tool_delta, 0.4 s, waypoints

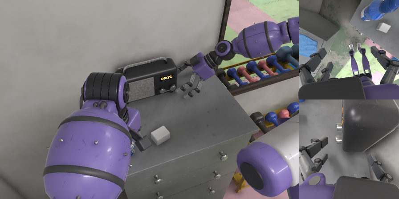R 83 772 787, -76 64 -7, -10 0 100, 128. L -98 569 315, 0 100 0, 43 0 90, 128. Camera 811, -4 74 67, 100 6 0

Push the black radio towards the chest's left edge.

R516497519500500500500 L500500500
